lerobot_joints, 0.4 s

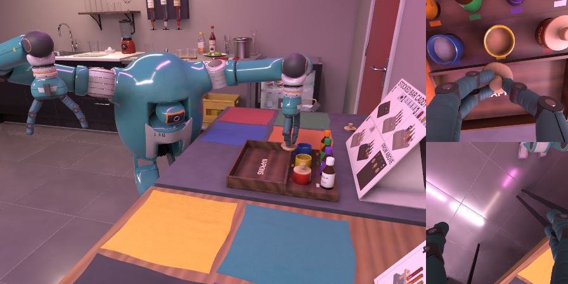R joints 127 119 -74 128 118 -102 -50, 328 -380 192, 0 0 -100, 0 100 0, 126, tips 0 -75 146, 12 74 147, -12 74 147. L joints 103 77 -59 94 -84 100 -7, 541 297 110, 0 0 -100, 65 -76 0, 8, tips 0 14 145, 12 -12 147, -12 -11 146. Torso joints 377. Base. Camera 1298 -259 485, -86 33 -38, 37 93 -2
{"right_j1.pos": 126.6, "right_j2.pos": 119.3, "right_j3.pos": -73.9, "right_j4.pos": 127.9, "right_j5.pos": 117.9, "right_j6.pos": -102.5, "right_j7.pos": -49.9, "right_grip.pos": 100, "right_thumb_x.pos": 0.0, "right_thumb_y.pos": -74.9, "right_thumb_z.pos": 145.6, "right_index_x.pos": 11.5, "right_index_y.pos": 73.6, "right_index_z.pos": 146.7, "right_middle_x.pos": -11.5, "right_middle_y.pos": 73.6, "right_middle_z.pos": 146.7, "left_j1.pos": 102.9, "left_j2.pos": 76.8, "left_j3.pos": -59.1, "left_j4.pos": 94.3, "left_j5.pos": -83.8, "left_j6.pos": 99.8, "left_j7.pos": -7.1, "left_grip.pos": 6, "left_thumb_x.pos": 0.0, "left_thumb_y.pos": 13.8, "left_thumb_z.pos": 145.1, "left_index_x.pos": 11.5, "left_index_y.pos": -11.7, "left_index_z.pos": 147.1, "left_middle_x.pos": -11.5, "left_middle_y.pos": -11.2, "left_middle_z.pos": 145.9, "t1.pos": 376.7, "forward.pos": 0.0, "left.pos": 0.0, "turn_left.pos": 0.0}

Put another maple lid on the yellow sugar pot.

{"right_j1.pos": 126.6, "right_j2.pos": 119.3, "right_j3.pos": -73.9, "right_j4.pos": 127.9, "right_j5.pos": 117.9, "right_j6.pos": -102.5, "right_j7.pos": -49.9, "right_grip.pos": 100, "right_thumb_x.pos": 0.0, "right_thumb_y.pos": -74.9, "right_thumb_z.pos": 145.6, "right_index_x.pos": 11.5, "right_index_y.pos": 73.6, "right_index_z.pos": 146.8, "right_middle_x.pos": -11.5, "right_middle_y.pos": 73.6, "right_middle_z.pos": 146.8, "left_j1.pos": 103.0, "left_j2.pos": 76.1, "left_j3.pos": -59.3, "left_j4.pos": 91.0, "left_j5.pos": -84.6, "left_j6.pos": 99.9, "left_j7.pos": -9.8, "left_grip.pos": 0, "left_thumb_x.pos": 0.0, "left_thumb_y.pos": 8.1, "left_thumb_z.pos": 143.1, "left_index_x.pos": 11.5, "left_index_y.pos": -3.9, "left_index_z.pos": 144.2, "left_middle_x.pos": -11.5, "left_middle_y.pos": -8.9, "left_middle_z.pos": 145.1, "t1.pos": 376.7, "forward.pos": 0.0, "left.pos": 0.0, "turn_left.pos": 0.0}
